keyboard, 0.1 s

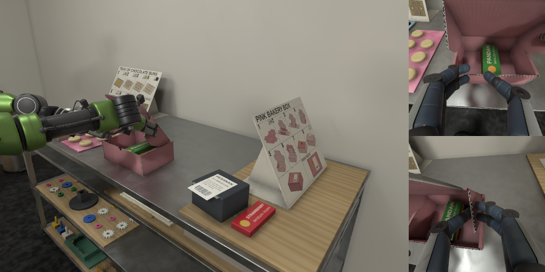R -177 308 858, 38 56 74, 88 4 -48, 0, tips 0 -10 144, 12 4 144, -12 5 143. L -351 335 885, 51 55 66, 77 4 -64, 24, tips 0 21 145, 12 -20 146, -12 -20 147. Base. Camera 463, 1 35 94, 100 -2 0

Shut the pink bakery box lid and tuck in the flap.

L> a7 r1 w3 i1 e2 l2 x6 thumb 0 -5 -1 index 0 4 -1 middle 0 4 0
